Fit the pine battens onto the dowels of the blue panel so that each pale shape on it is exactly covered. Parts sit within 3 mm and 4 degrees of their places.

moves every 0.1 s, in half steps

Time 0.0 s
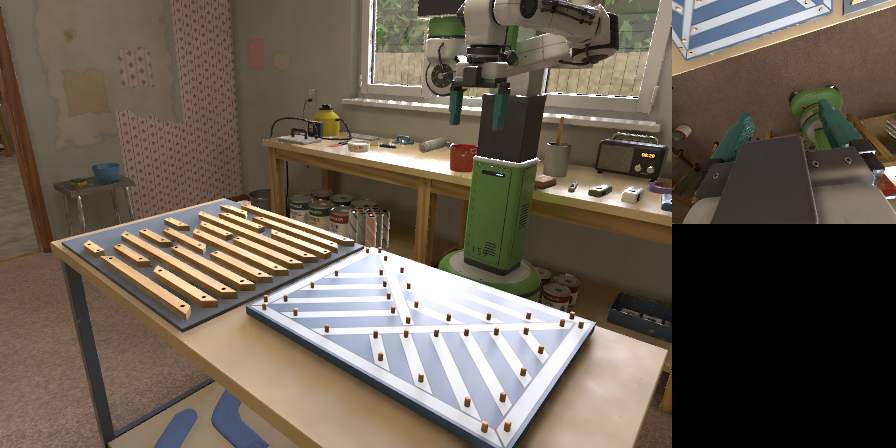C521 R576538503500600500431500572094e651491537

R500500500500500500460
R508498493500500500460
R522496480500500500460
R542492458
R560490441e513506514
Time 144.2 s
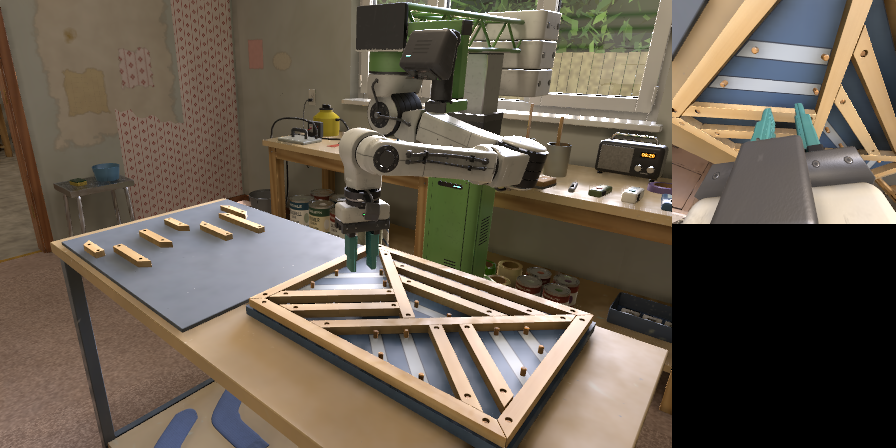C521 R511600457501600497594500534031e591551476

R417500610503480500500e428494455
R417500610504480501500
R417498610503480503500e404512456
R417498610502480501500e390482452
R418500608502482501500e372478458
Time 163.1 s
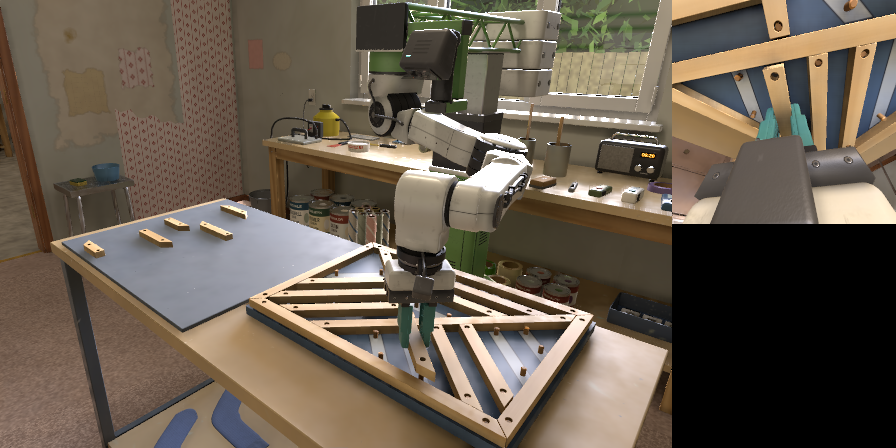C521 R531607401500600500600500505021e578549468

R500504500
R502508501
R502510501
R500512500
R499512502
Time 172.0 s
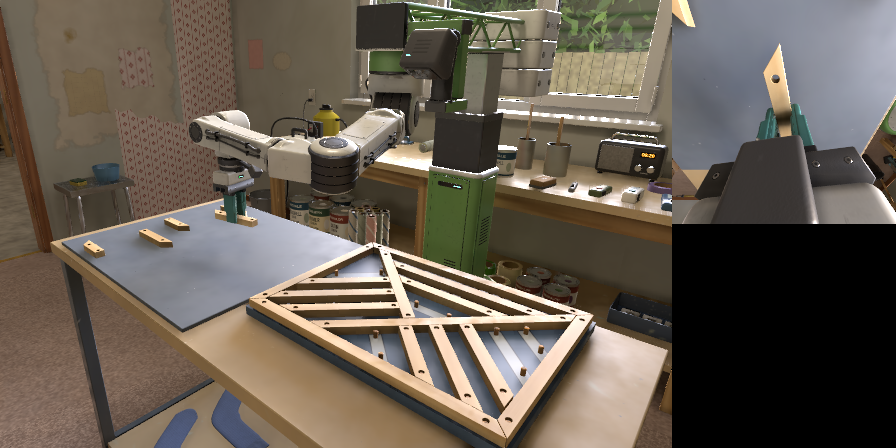C521 R439600520499600500547500588021e499552468

R603502411501458498500e632504454
R603500411500454497500
R601500409498450499500
R601500409500448500500e649488484
R603500411500448500500e649468494
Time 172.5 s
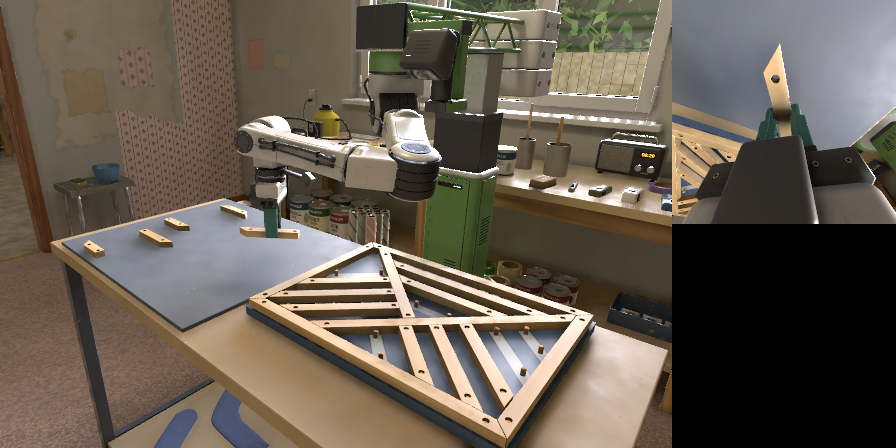C521 R466600496499600500505500600021e536552460

R603498411501446498500e645478509
R600500411501444498500e639496522
R600500411500442500500e630498533
R600500411498442499500e625498539
R601498409498444499500e610498545
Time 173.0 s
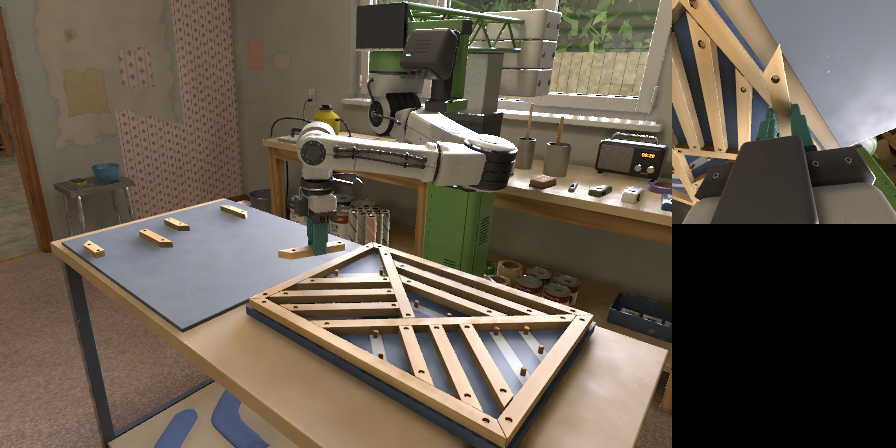C521 R493600472500600500454500589021e572549466

R601500409500444500500e601502550
R600500411500444500500e588500550
R600500411498444499500e575496547
R600498411498444499500e560496543
R601498409500446500500e553494540
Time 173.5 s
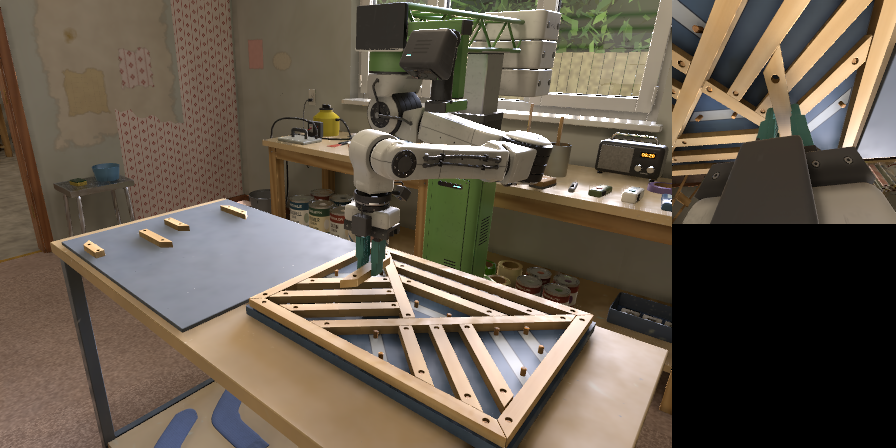C521 R520600448499600500416499555021e595549479

R601500409500450500500
R600500411498452499500
R600498411498454499500
R600500411498458499500e512488510
R601500412498460499500e508488506
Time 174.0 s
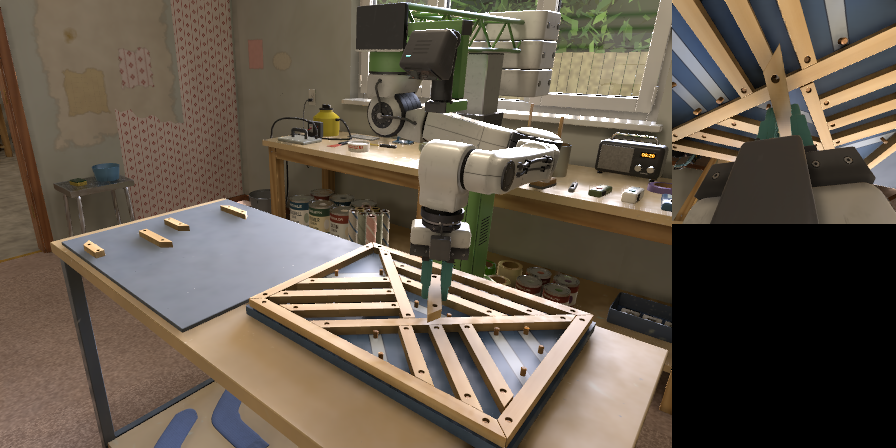C521 R547601425500600500401500516021e602548485

R600500411498464499500e498488496
R596502413498470499500e490492490
R583508423498480499500e484494485
R567516439498488499500e481498482
R541528461e486506489
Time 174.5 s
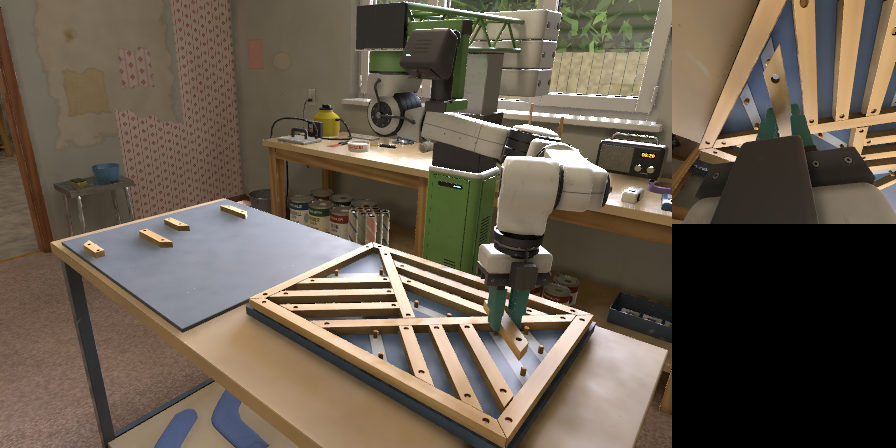C521 R569603405500600500400500494021e600547483

R519530479
R503520493
hold
hold
hold
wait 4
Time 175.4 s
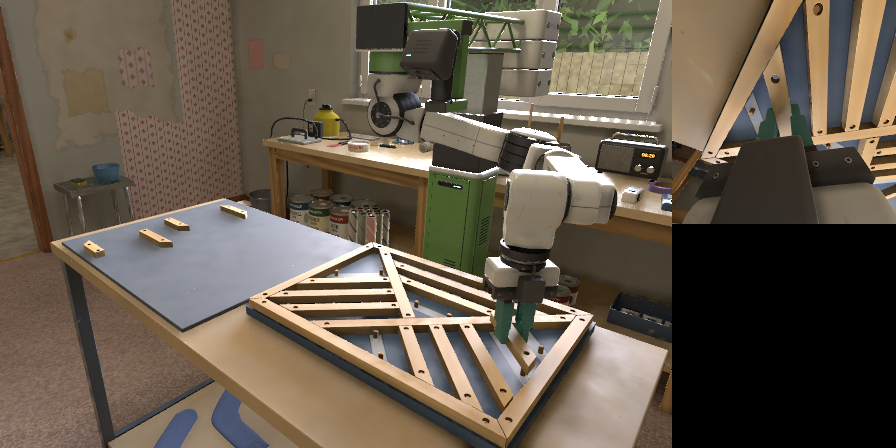C521 R570607404500600500400500495021e598548482

hold
R497500500
R497504500
R500508500
R500510500
R500512500
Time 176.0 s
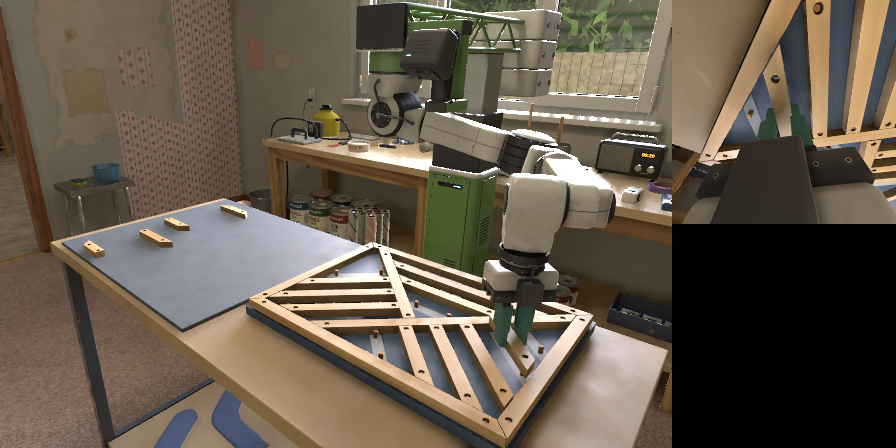C521 R570608404500600500400500495021e598549482

R500512500
R502514501
R500516500
R500514500
R500510500
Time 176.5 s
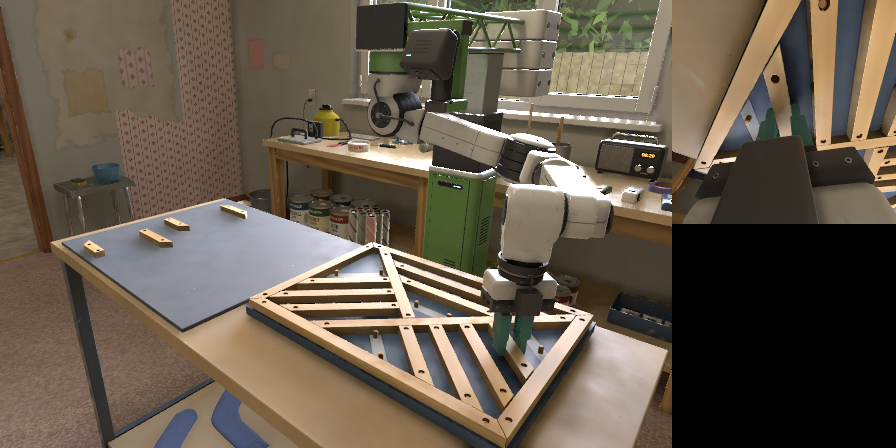C521 R570612404500600500400500495021e598551482

hold
hold
R499502502500500500510
hold
hold
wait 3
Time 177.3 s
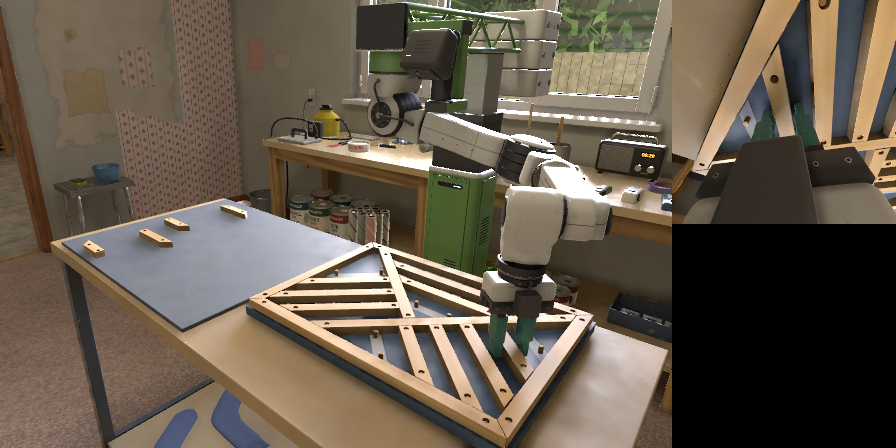C521 R570613404500600500400500495031e598552482

hold
hold
R500478500
R496456502
R472440519500498500500e510468503
R441442538500494500500e510472503
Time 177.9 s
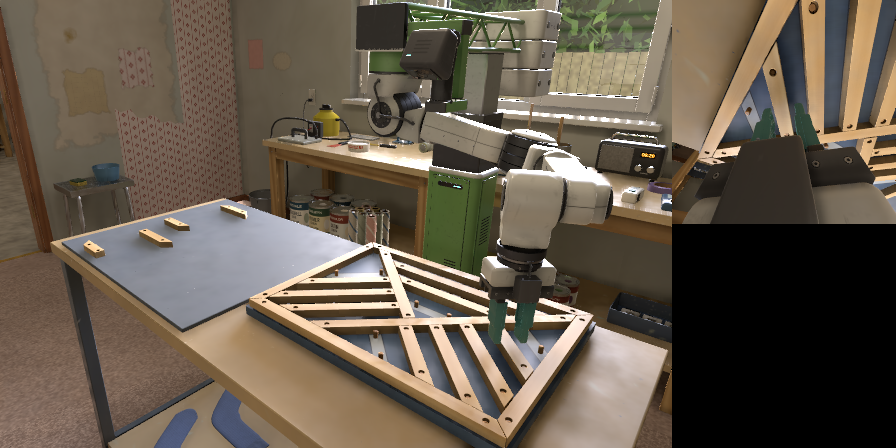C521 R569607404500600499400500495031e599548482

R412462558500492500500e507488503
R395486570502492501500e500504500
R386498575502490501500e493514497
R383500575500488500500e483516489
R383500575500488500500e475512480
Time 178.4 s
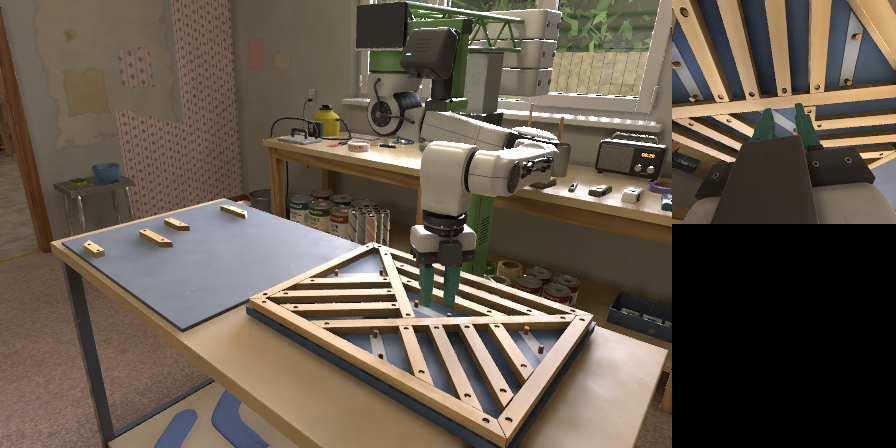C521 R541600423500600499401500486031e598548482

R383502575502488501500e467510474
R385500576502486501500
R383498575502484501500
R383500575502484501500e435514460
R384500574502484501500e426508458
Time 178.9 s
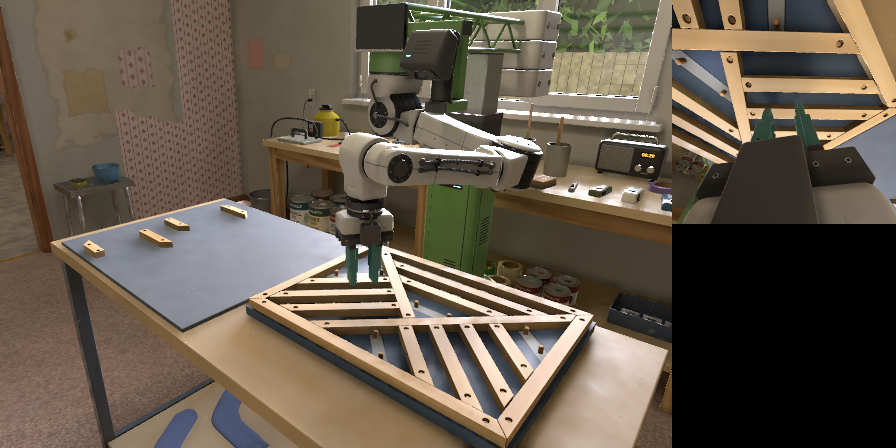C521 R513600441500600499403500474031e586551473

R386500575500484500500e420508459
R386500575500484500500e409512460
R386498575502484501500e399508463
R386498575502482501500e391504466
R385500576500482500500e386508472
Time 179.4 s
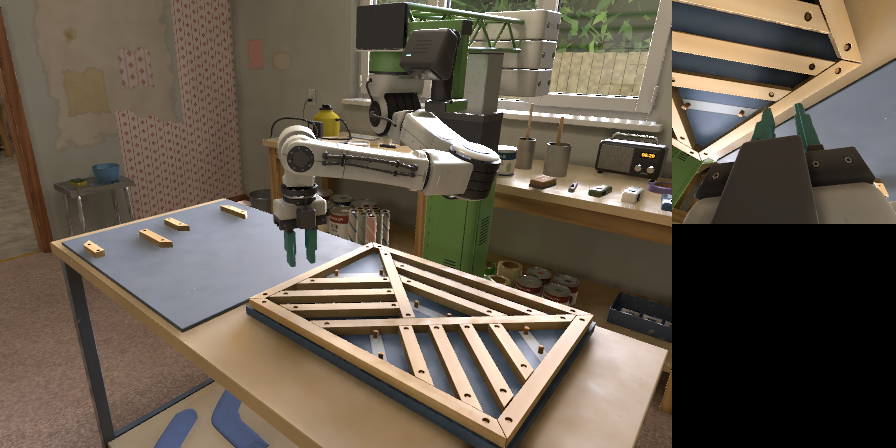C521 R480600462500600500409500459031e561553463

R383500575500484500500e378504479
R384500574502484501500e376502488
R387498573502484501500
R386498575499484502500
R386500575499484502500e368498517
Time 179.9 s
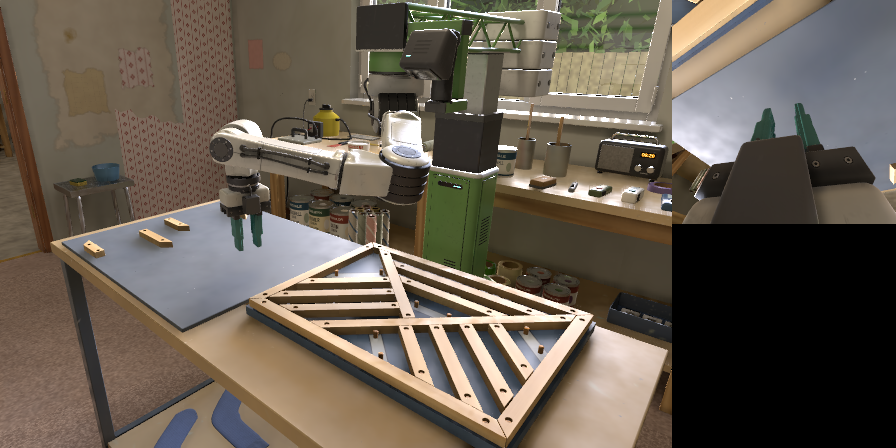C521 R449600482500600500416500446031e528554461

R386500575500484500500e372494525
R384500574500484500500e374494535
R384500574499484502500e377494545
R386498575500486503500e385488551
R386498575500488503500
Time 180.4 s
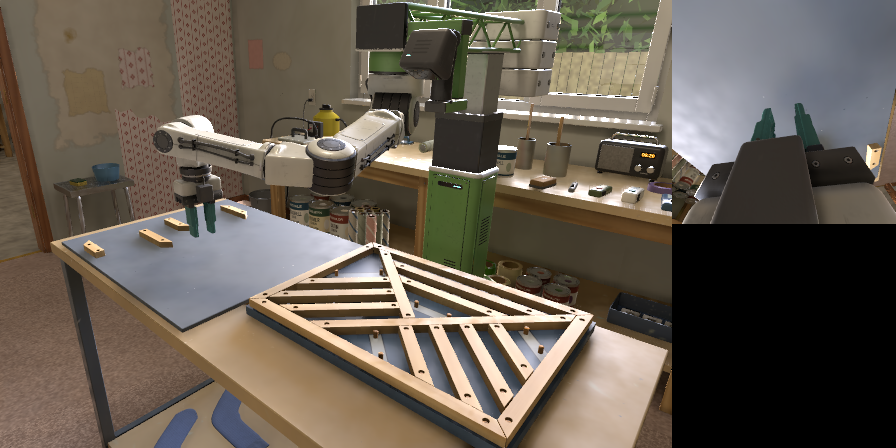C521 R419600502501600500425501434031e494552471

R384498574499488502500
R385500572499488502500
R390500570499490502500e401482587
R401498562500492503500e414476585
R416498553500494503500
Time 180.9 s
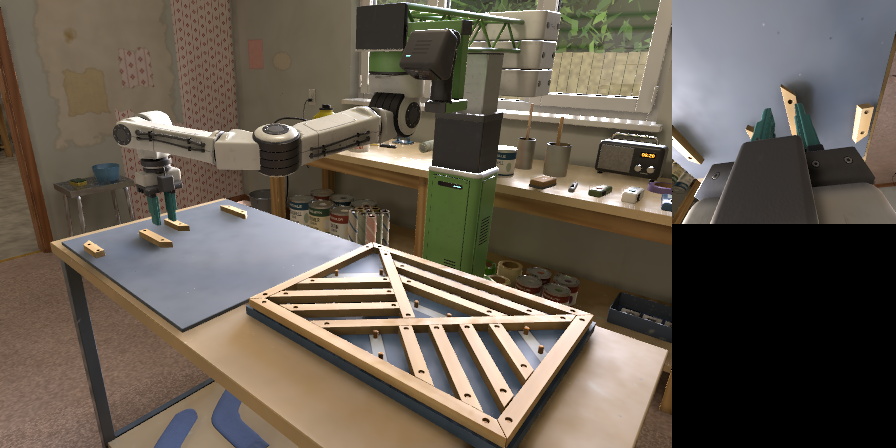C521 R390600521501600500432500427031e467548493

R438498535
R458498523499498502500
R480498509
R492500504
hold
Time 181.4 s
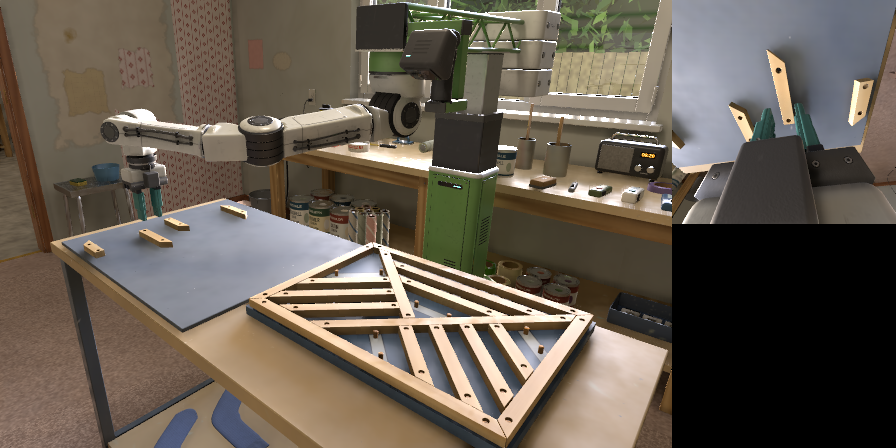C521 R380600527500600500433500425031e459546503

hold
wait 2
R501500498
R503500497
hold
hold
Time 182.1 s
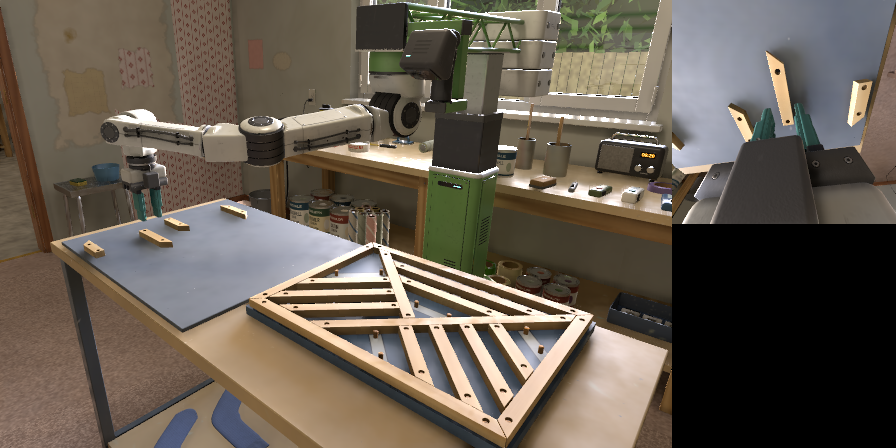C521 R380600527500600500433500426031e459546503

hold
R502516501500500500505
R502534501
R500554500
R500560500
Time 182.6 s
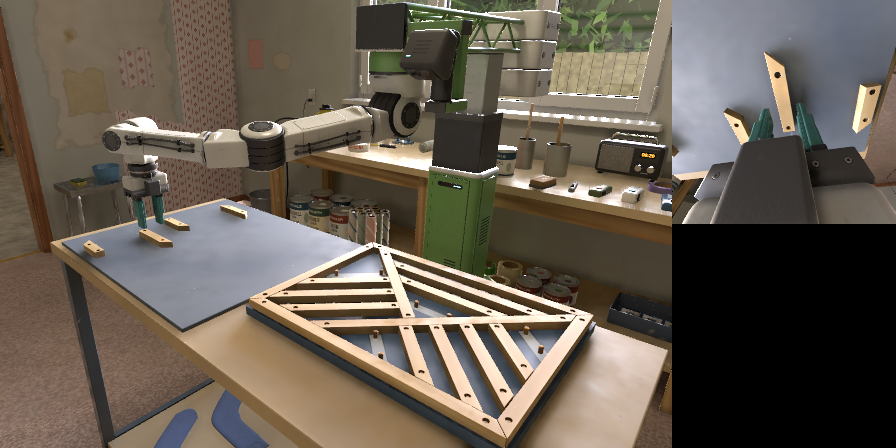C521 R380605527500600500433500426036e459550503

R500552500
R501536498
R501518498
R500506500
hold
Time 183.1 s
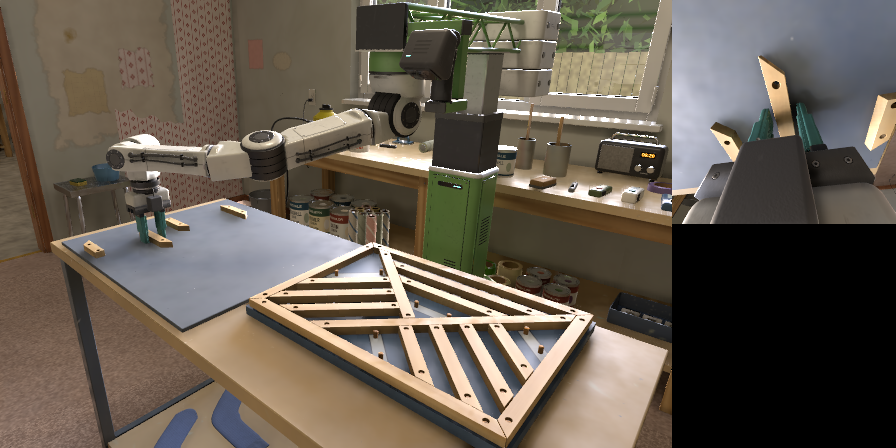C521 R380615526500600500433500426036e460554504

hold
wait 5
R500498503500500500464
hold
hold
hold
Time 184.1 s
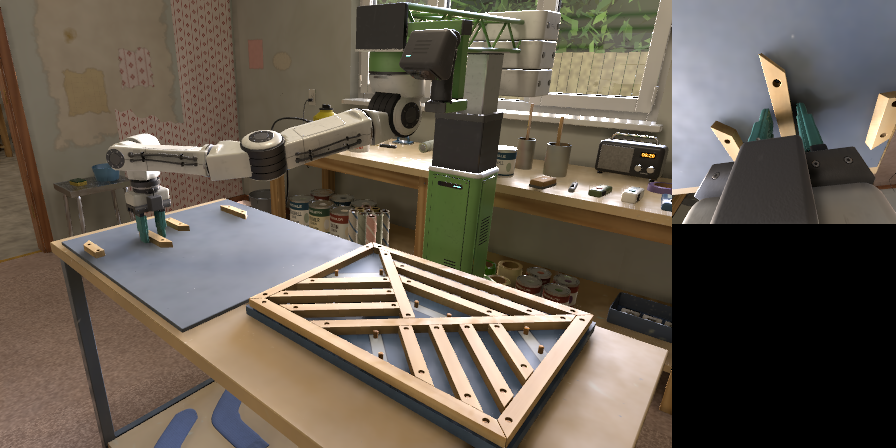C521 R380615527500600500433500426036e460554504

hold
hold
hold
hold
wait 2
R501480498
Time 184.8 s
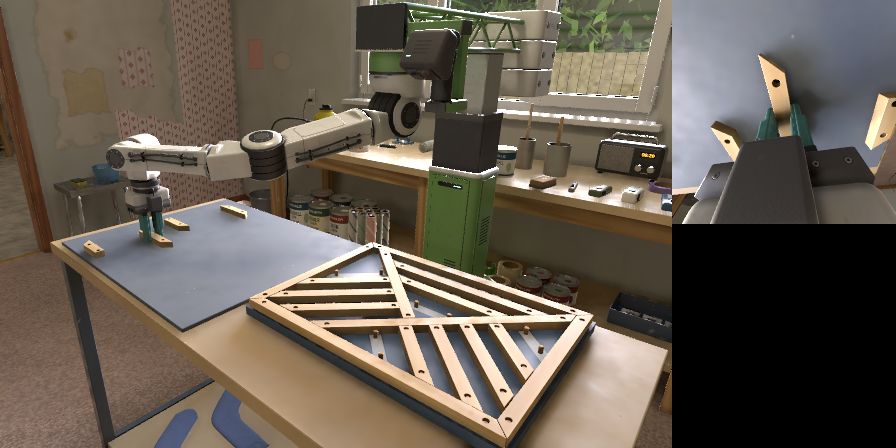C521 R380615527500600500433500426021e460554504

R504456498500502500500e502472488
R523432490500508500500
R548426479500516500500
R582448466500530500500
R608476456501544498500e585506404
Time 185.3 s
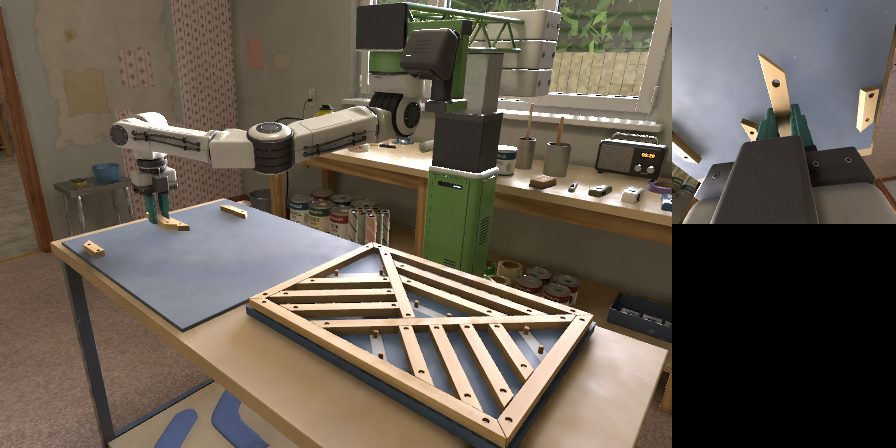C521 R390601523499600499425499434021e467549493

R623494450501554498500e598512404
R625498449501562498500e603510413
R628500449500570497500e608510423
R627500448500574497500e615508431
R625500449501578498500e617506440
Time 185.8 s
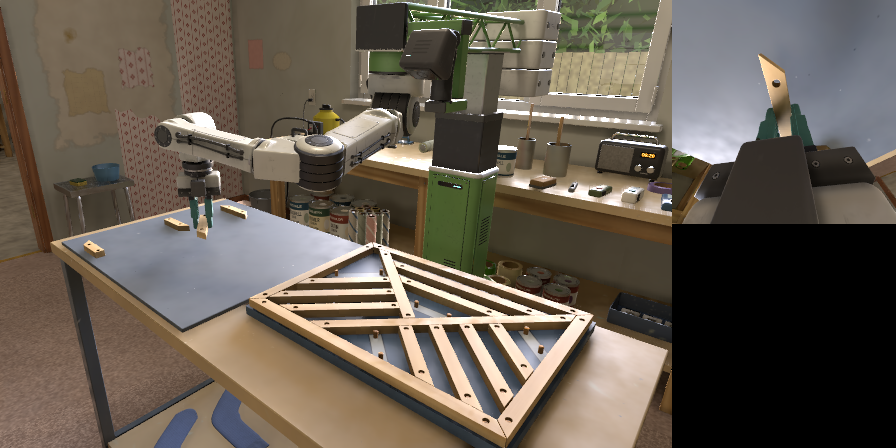C521 R422600509499600500401499486021e495551470

R625500449501580498500e620502450
R625500449500582497500e628498456
R625500449500582497500e633498466
R625500449501582498500e637494477
R625500449501582498500e645492486
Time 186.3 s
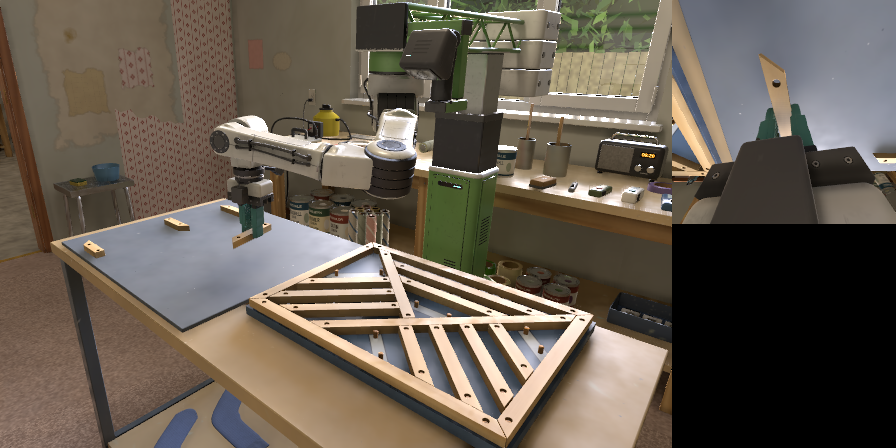C521 R455600496500600500417500556021e529551460

R624500448500580500500e648492498
R624500448498576499500e649490509
R625500449498570499500e648490524
R625498449500564500500e648490539
R623500450500556500500e645500553
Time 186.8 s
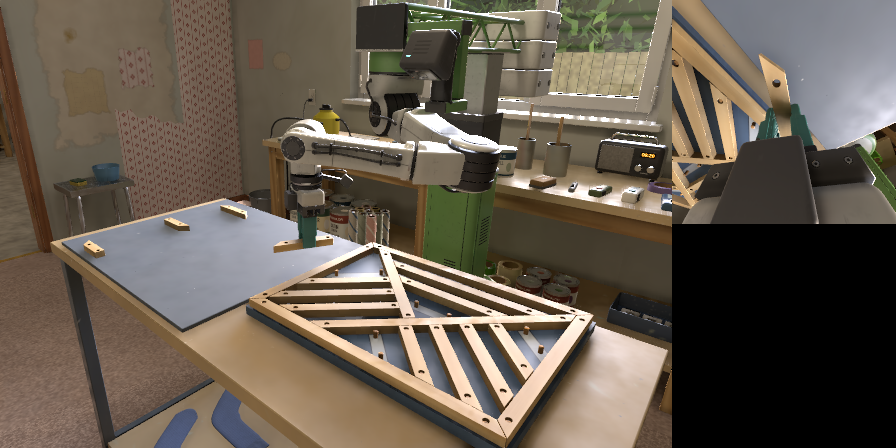C521 R488600483499600500469500595021e568549464

R619502452498548499500e628508562
R604510458500532497500e608510561
R583518467501518498500e580506554
R552526477500508500500
R524528489
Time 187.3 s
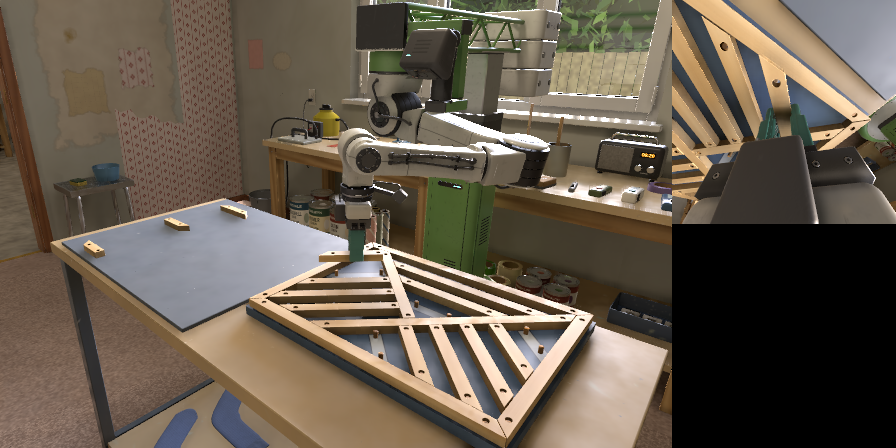C521 R512604473499600500494500600021e594551479

R508518496
R503508500
R500500500
hold
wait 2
R500502500
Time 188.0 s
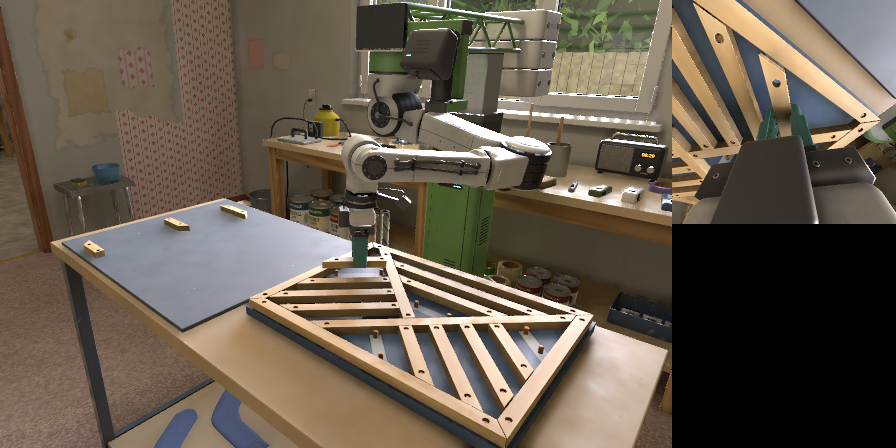C521 R513607472500600500494500600021e595553480

R498504499
R498506499
R500508500
R502512501
R499514502
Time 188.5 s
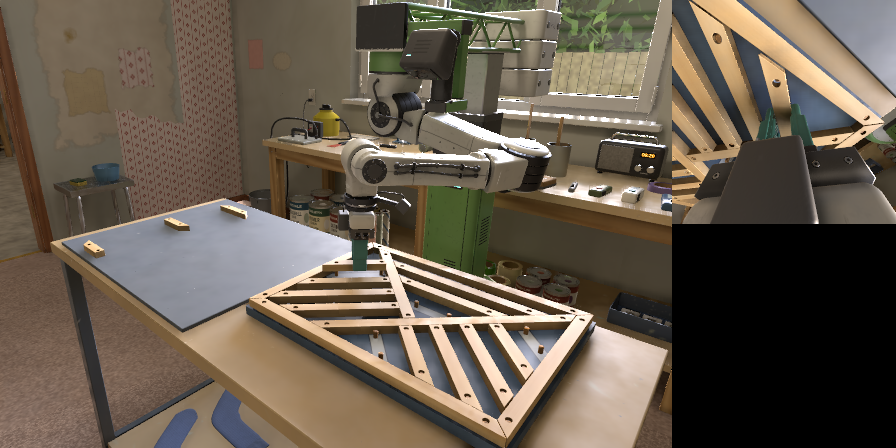C521 R513609472500600500495500600021e595554480

R499514502
R500514500
R500514500
R502510501
R502506501
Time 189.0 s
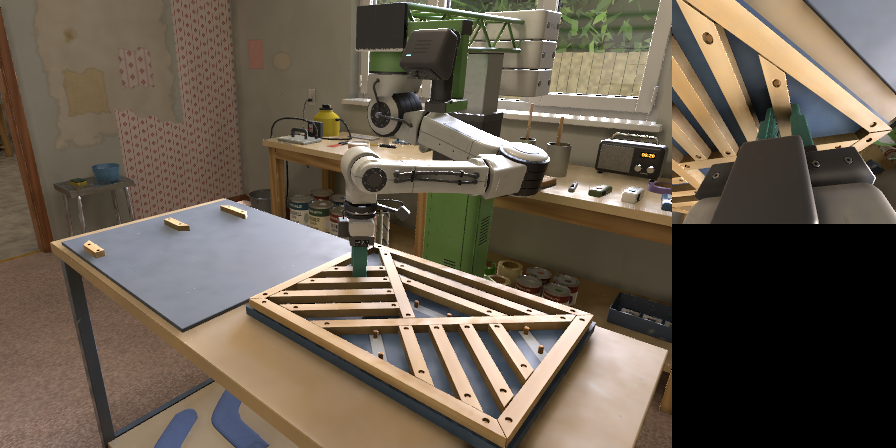C521 R513612472500600500495500600021e595556481

hold
hold
R500502500500500500510
hold
hold
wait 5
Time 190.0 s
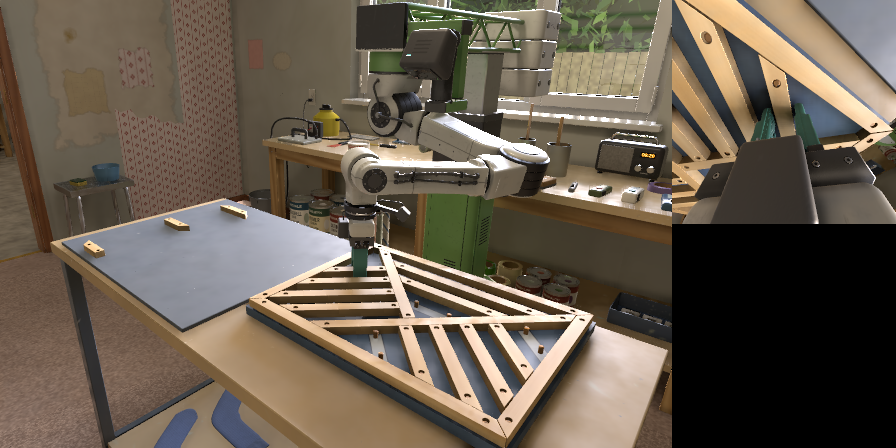C521 R513613472500600500495500600031e595556481

R500480500
R497460503
R482446522500504500500
R464444545500508500500e461468466
R441460570500510500500e436478451
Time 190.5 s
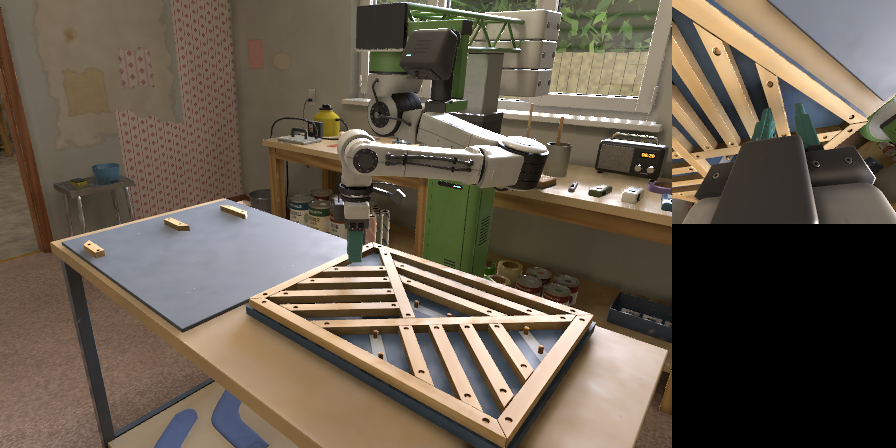C521 R509603477500600500497500600031e592551477

R426482589500514500500e407496443
R418496598500518500500e384506440
R419500601500520500500e367508445
R420500600501520498500e354508452
R420500600503522500500e341508467
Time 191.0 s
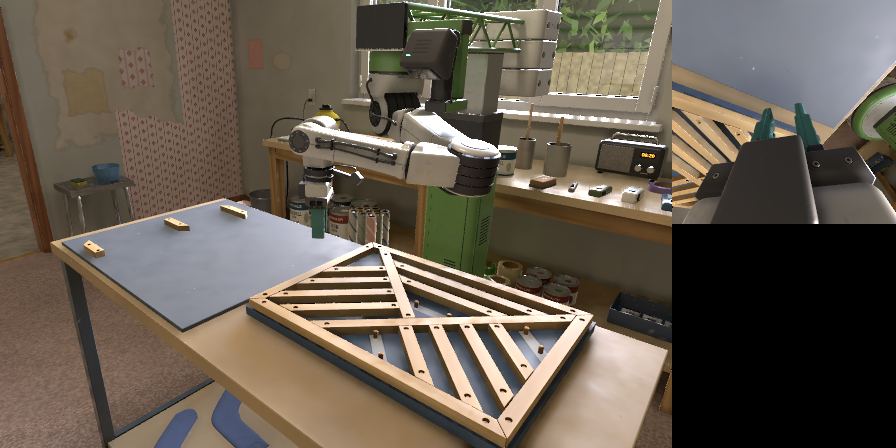C521 R489600502500600499513501599031e560551462

R418500598502524501500e336506481
R418498598500524500500
R417500600500524500500
R418500601502526501500
R420500600502526501500
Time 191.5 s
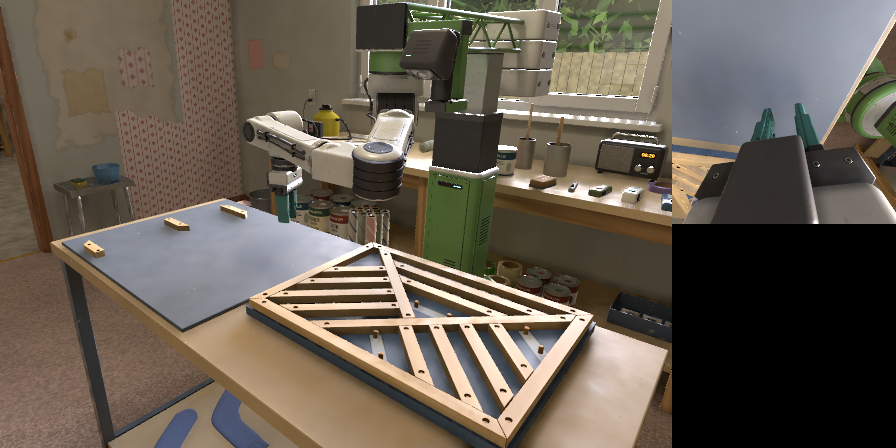C521 R467600528500600500535500594031e516553462

R418498598502526501500e355494553
R417498600502524501500e363488562
R418498598499524502500
R418500598499522502500
R418500598502520501500
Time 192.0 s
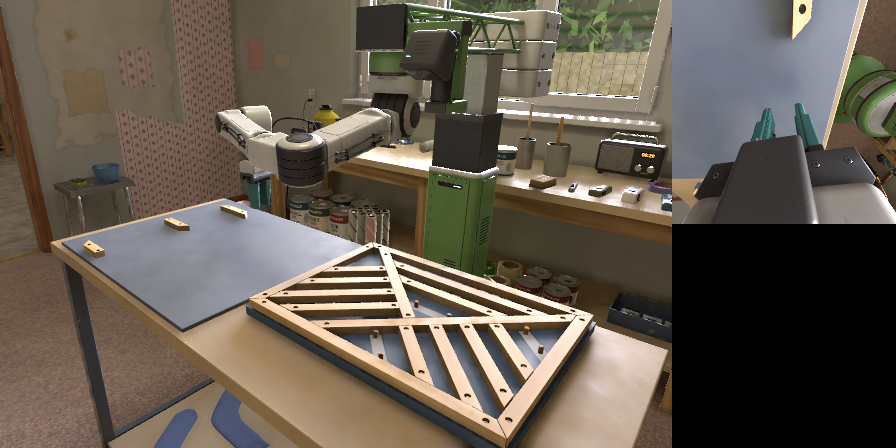C521 R445600554500600499554500584031e480551480

R419500597502520501500e409492588
R422498594502518501500e420486587
R431498583500514503500
R443500567500510503500
R458500549
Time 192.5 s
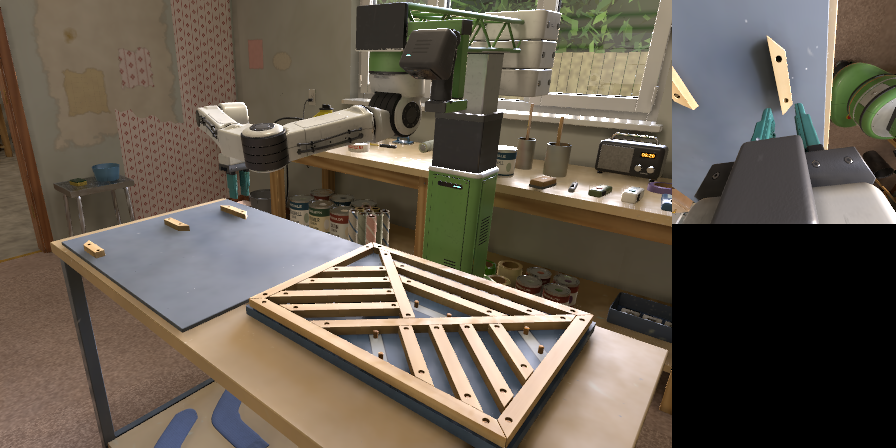C521 R427600577500600500566500575031e460549502

R472500531500504500500
R486500514
hold
R500498500
R500498500
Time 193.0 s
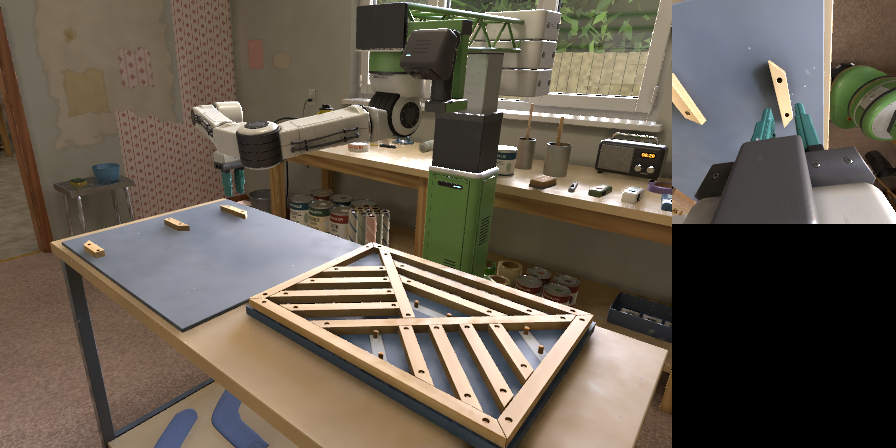C521 R423600582500600500567500574031e457549507

R500502500502500501505
R500516500
R500534500500500500500
R500552500e503524503
R500560500e506526499
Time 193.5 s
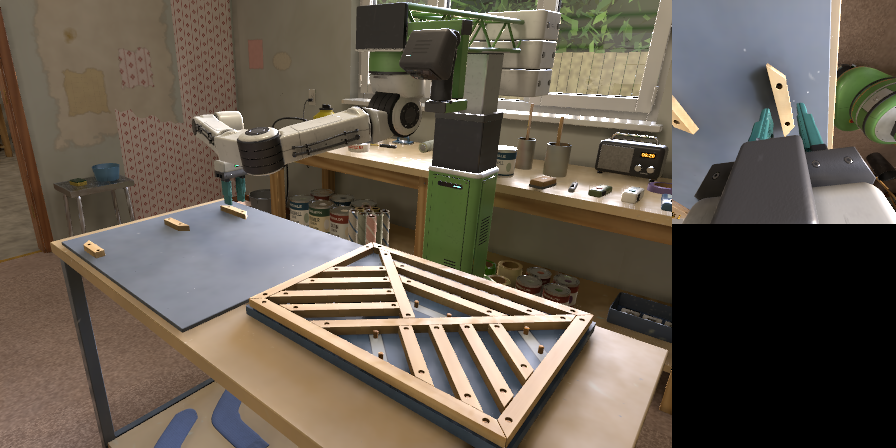C521 R423609582500600500567500574036e458552507

R500552500
R500536500
R500518500
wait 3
R500498500500500500464
hold
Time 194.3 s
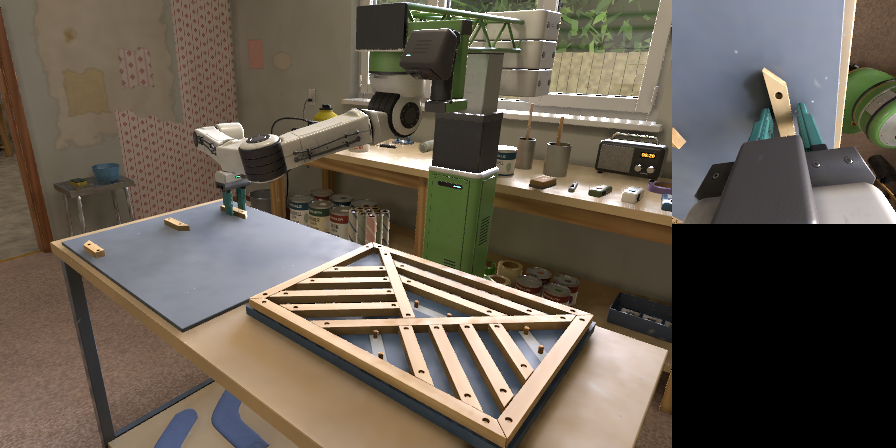C521 R423615581500600500567500574036e459557507

hold
R500500500
hold
hold
hold
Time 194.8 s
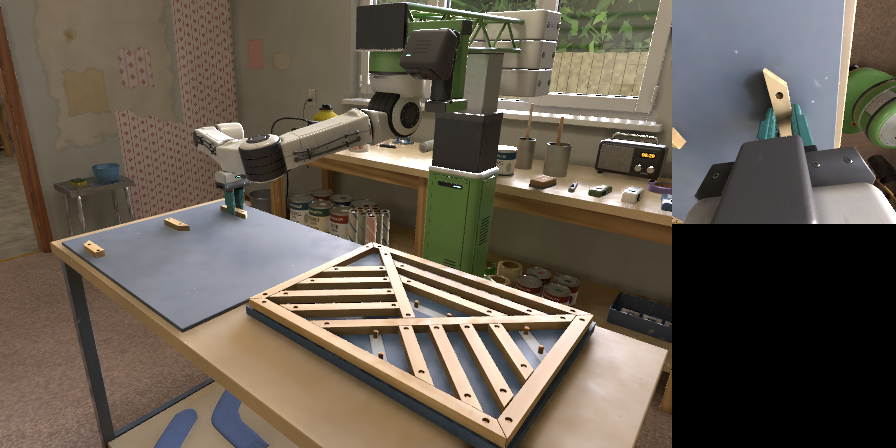C521 R423615581500600500567500574022e459557507

hold
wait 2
R500478500
R504454495
R518432478500492500500
R537428458500482500500e522460451
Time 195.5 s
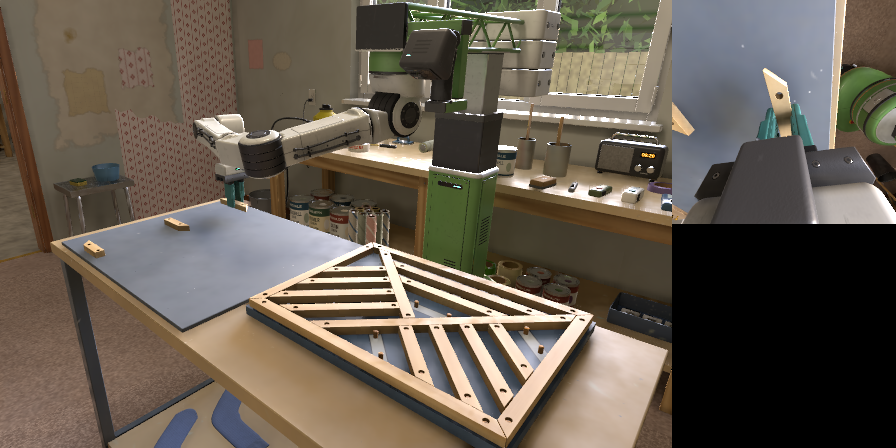C521 R424607580500600500565500576021e459553505

R559448430500470500500
R578476406498458499500
R587494395500448497500
R590500395501442498500e603516404
R590502395500438500500e612500408
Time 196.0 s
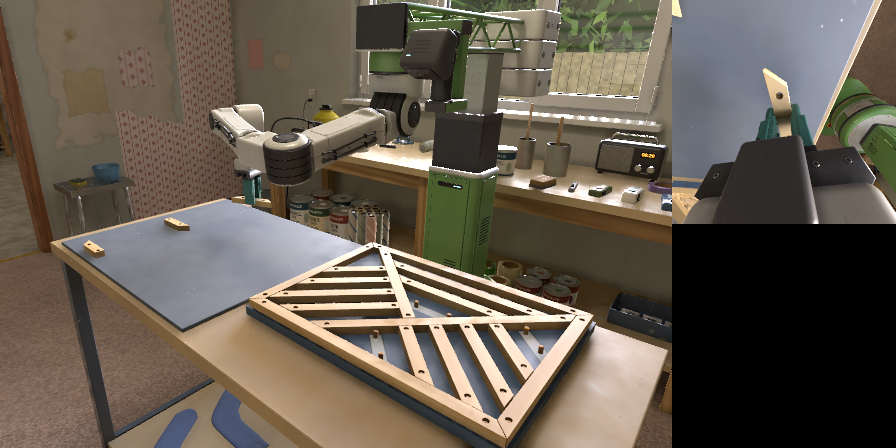C521 R441600559499600500537500593021e478552482

R591502393498432499500e622474409
R589500392500428497500e636482420
R589500392501424498500e651496434
R590500395501422498500
R590502395500420497500
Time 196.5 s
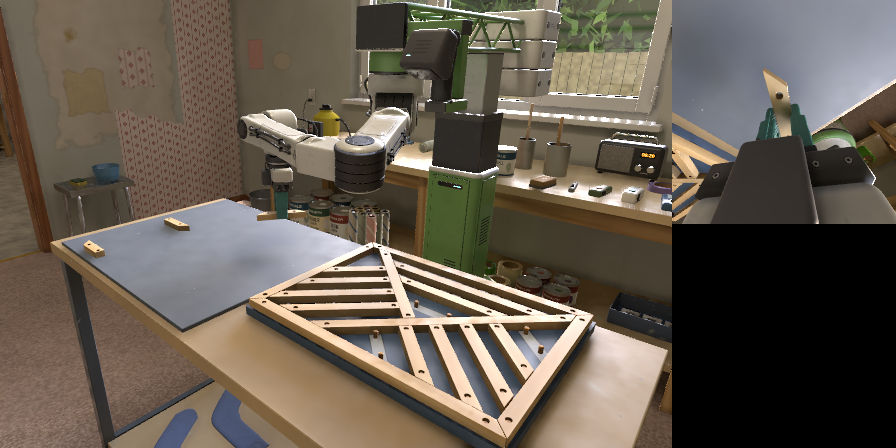C521 R464600531499600500473500596021e516550462

R587500395500418497500
R587500395500418500500e681502499
R588500394500418500500e685498516
R588498394498418499500e671500533
R588500394498418499500e656504549
